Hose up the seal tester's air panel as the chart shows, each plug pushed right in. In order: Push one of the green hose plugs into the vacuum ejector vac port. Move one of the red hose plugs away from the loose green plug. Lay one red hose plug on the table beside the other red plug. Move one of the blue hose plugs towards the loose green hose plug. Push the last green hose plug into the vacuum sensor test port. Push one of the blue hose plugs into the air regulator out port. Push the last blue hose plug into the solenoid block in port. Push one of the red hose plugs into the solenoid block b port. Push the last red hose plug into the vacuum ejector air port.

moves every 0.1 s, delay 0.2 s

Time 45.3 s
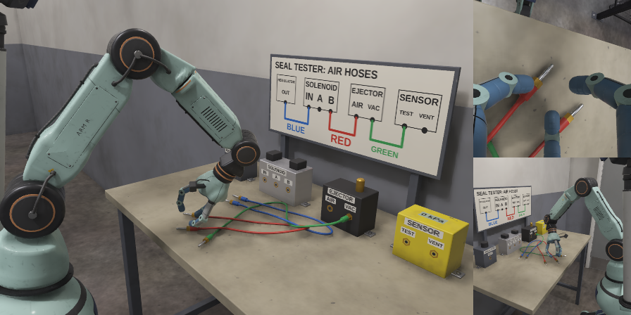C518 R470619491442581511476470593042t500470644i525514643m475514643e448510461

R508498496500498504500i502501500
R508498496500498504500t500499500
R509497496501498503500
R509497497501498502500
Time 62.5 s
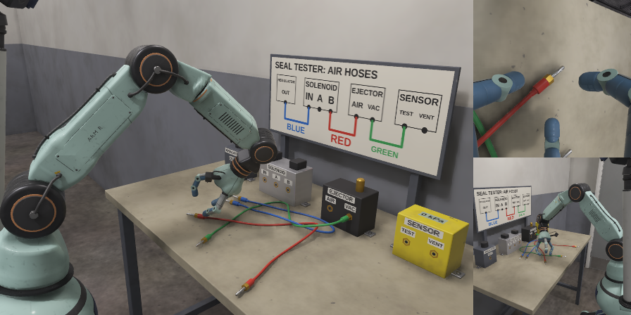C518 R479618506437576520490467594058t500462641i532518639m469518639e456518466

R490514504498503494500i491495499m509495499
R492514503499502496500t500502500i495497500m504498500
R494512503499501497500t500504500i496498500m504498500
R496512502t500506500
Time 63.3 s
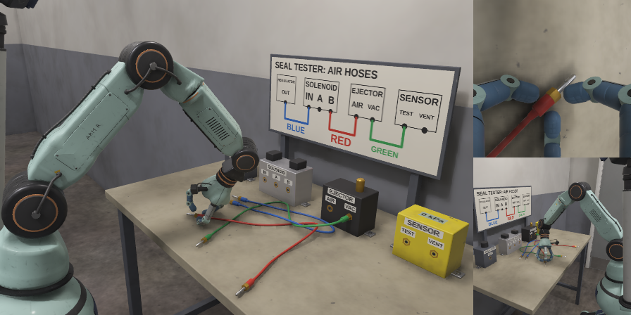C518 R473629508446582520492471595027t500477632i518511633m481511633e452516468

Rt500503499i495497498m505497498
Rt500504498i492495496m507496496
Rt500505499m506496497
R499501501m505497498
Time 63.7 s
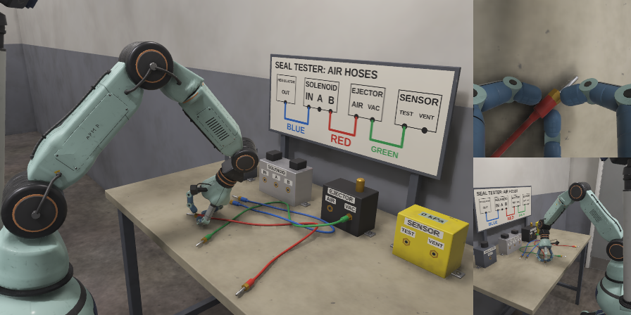C518 R473629508447582519492472596019t500480631i514508631m485509631e452516468

R499499501t500501500i499500500m502499500
R500495501t500503499i499499501m503497499
R500490500t500503499
R500485500t500502500i500500501m501498500
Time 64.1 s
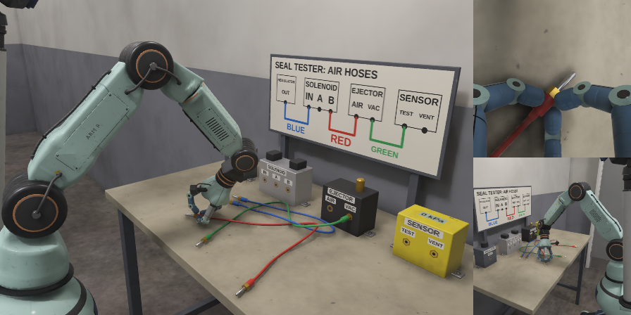C518 R473629508446582520492472596012t500483631i510506629m488507630e452516468

R500482500
R500485500t500502499i499500500m502497498
R500490500t500503499m503497498
R500495500t500502499
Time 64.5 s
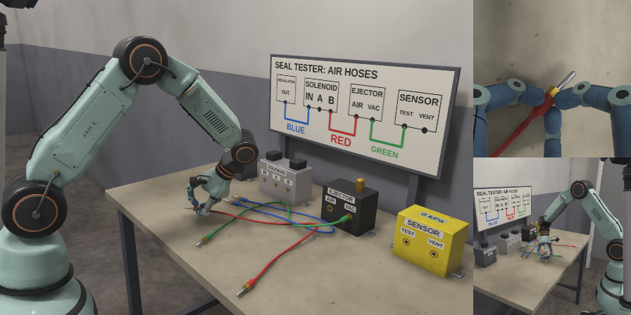C518 R473623508446582520492471595012t500483632i510506630m488508631e450514466

Rt500503498m503497497
hold
Rt500504498i498499500m504496497
hold
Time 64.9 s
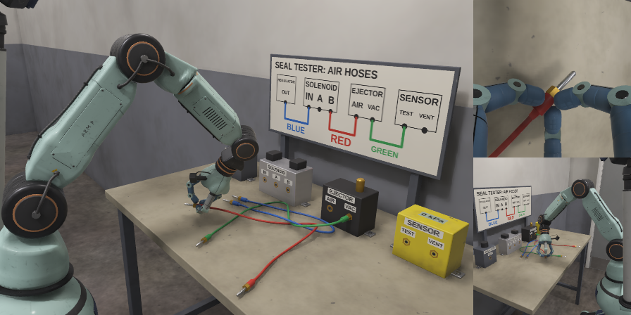C518 R473620508446582520492471595012t500483632i510506630m488508631e449512466

hold
hold
hold
hold
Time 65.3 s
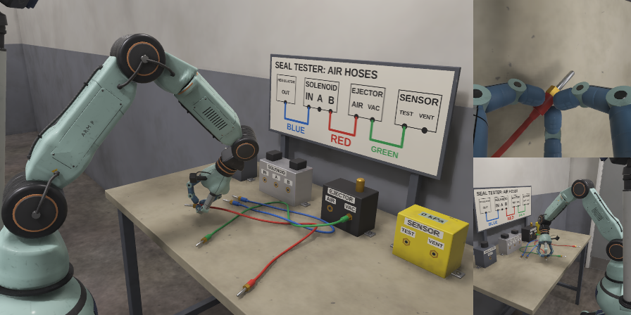C518 R473620508446582520492471595011t500483632i509505630m488508632e449512466

Rm504495496
R501498499500501500500t500505497m505494495
R502495497i499500500
R506491492501502502500
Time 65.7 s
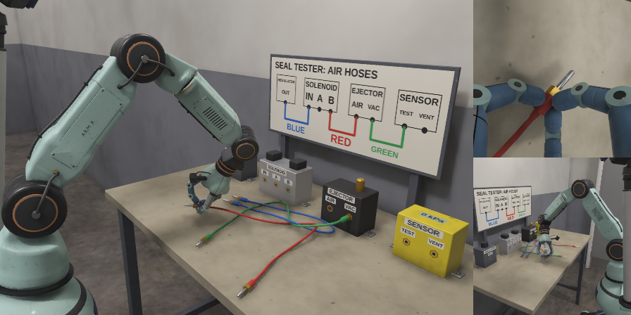C518 R473620508446582520492471595010t500483632i508505630m489508632e449513466

R511487486502502505500m505493495
R515485480504502509500
R519485476505503513500
R522487472505503513500t500506497m506493494
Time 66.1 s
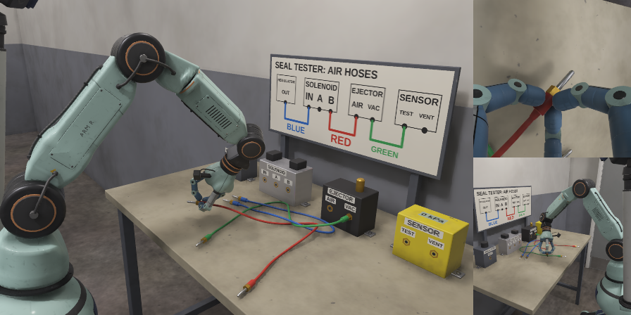C518 R477616504443578524496469595010t500484632i508505630m489508632e449512464

R524490468505503511500t500506496i498499499m507492493
R526494465503504507500t500507496i497499499m508491493
R528497462501504504500
R529500460500503501500
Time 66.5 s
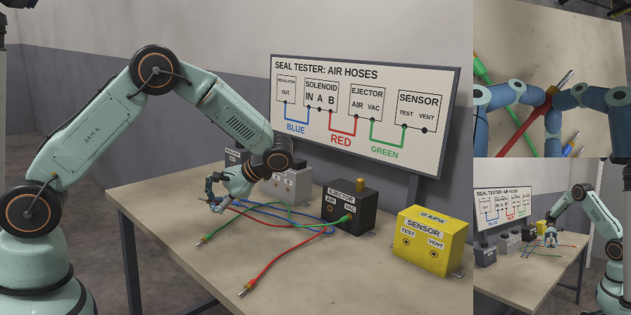C518 R486610491432566532507462592010t500484632i508505630m489508632e459518457

R529502460500503499500t500507495i498499500m507491492
R527504463498504496500
R524507466495503493500
R521510470494503490500
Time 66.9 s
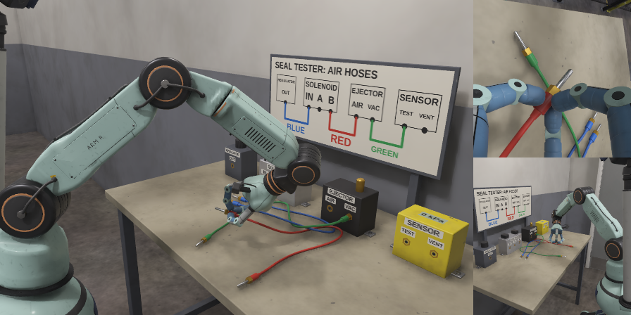C518 R499610474433565536512462592009t500483632i507504629m489508632e467524449

R519513474493503488500t500508495i499500500m507490492
R516516478493502489500
R514518481495502491500
R510519486497502495500
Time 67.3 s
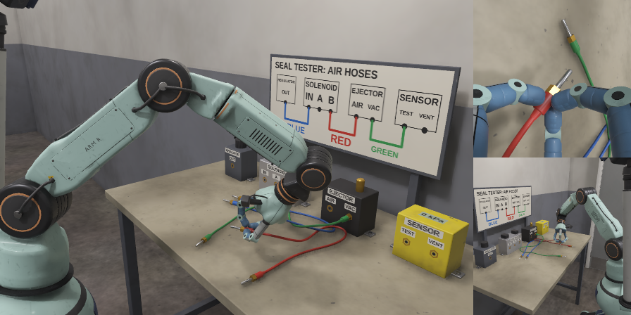C518 R508614462444576534512467594009t500483632i507504630m489507632e468524443

R507519490i500501501
R504517495499501499500t500506496i503502502m504492494
R502514498i503502503
R500511499m505492494
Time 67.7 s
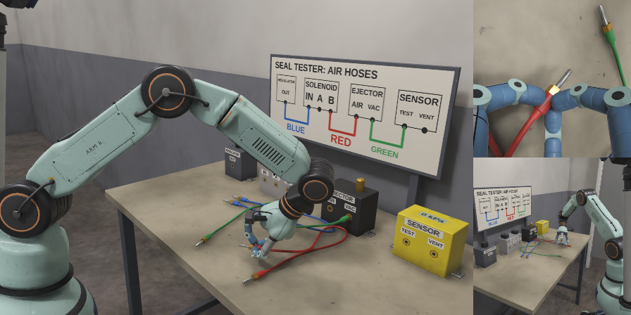C518 R513624455451581531512471595009t500484632i507504630m489508632e470527441

R500508500
R500504500
hold
hold
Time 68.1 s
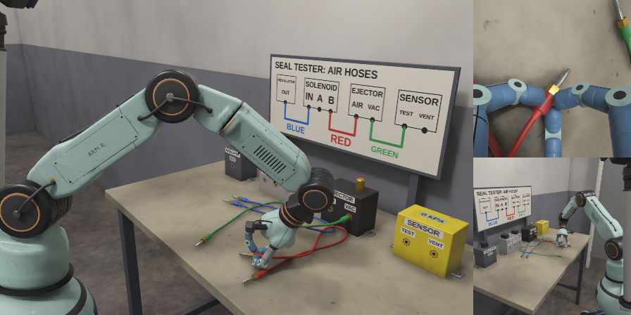C518 R513628455452582531512471595010t500483632i509505631m489508632e472529441

Rt500503498i500500501m502496498
Rt500499500i499500500m501500500
Rt500498500i502501500m498501500
Rt500495500i504503500m496502500
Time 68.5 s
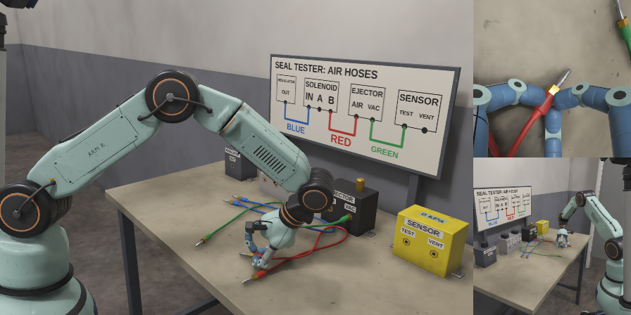C518 R513628455452582531512471595010t500483632i508505631m489508632e472529441

Rt500492500i510506501m492504500
Rt500494500i509505501
Ri507504501m495502500
Ri504502501m497501501
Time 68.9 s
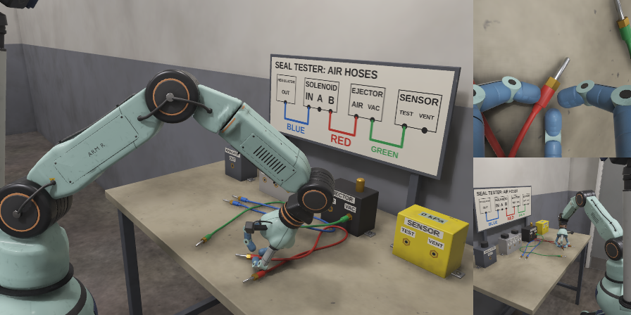C518 R513628455452582531512471595023t500477632i514509631m484510632e472529441

hold
Rt500502500
hold
hold
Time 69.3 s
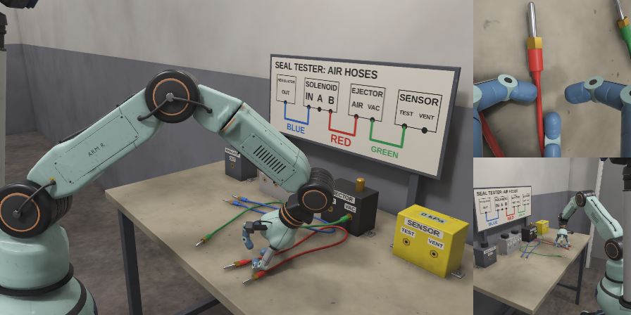C518 R513628455452582531512471595031t500475632i519512632m481512633e472529441

hold
hold
R500499500
R500496500
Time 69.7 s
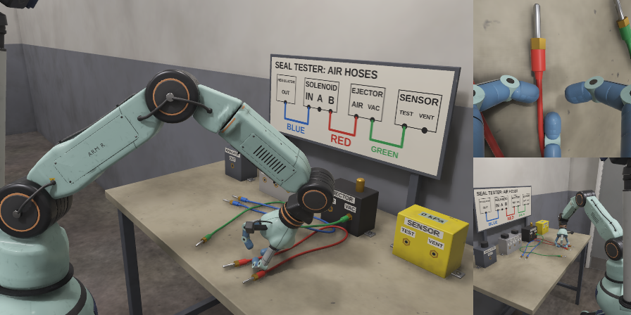C518 R513628455452582531512471595030t500477632i519512632m480512633e472529441

R500491501501501501500t500497500i503501500m497501500
R500483504502501503500
R501476509503502505500t500495500i505503500m495503500
R500473518506502508500t500492502i508505502m492504502
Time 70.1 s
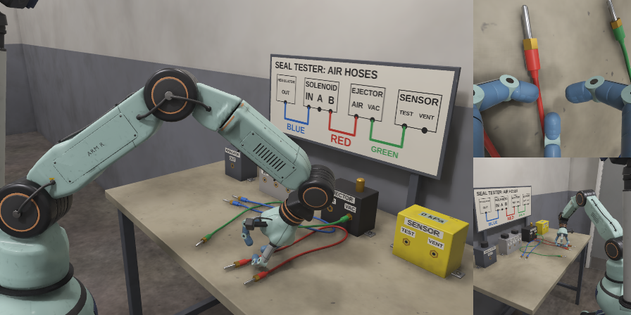C518 R513625455451581532514471595032t500476633i521512632m479512633e471528441

R500472526508502511500t500495500i504503500m496502500
R500473531509503513500t500494505i512507512m488507512
R499474535510503513500t500496505i505503505m495503505
R498480541508503511500t500488512i511506511m489506511
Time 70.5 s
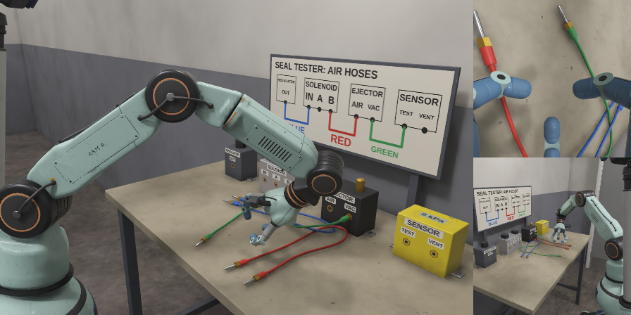C518 R513613464442571540521465591047t500468633i527516634m473515634e472529442

R498487546506503508500
R497494550503503504500t500492506m494503505
R497499553501503501500
R497500554501503500500
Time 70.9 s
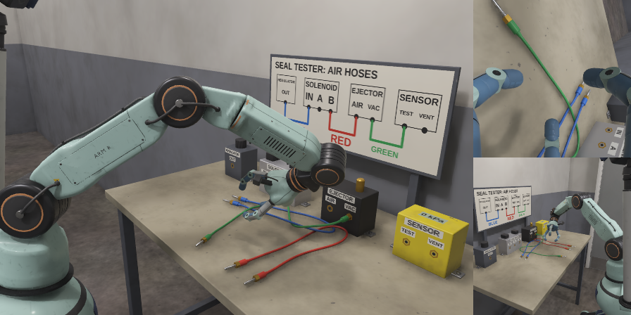C518 R512605483435558549530460587073t500457646i539523646m461522646e474533447

R497502554500504499500
R497505552498504497500t500499500
R496508552495504494500
R497512550493504491500
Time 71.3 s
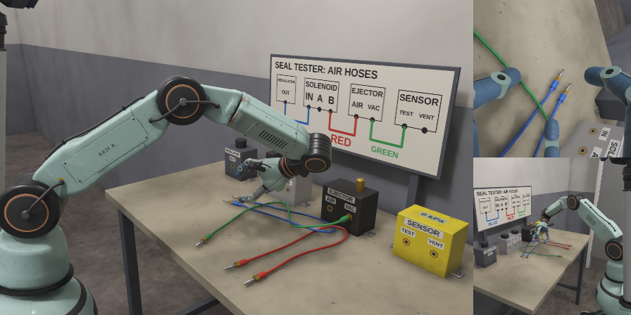C518 R510605507438559552533460585075t500455646i540523647m460523647e472533456

R499515545492503490500
R503517536493502491500
R507517525496502494500
R507514514498501497500
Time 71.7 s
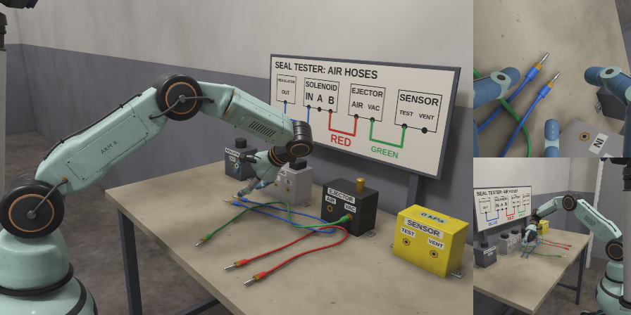C518 R510611527448571547532465588076t500454646i540523647m460523647e468533467

R505509506
R503505502
hold
hold
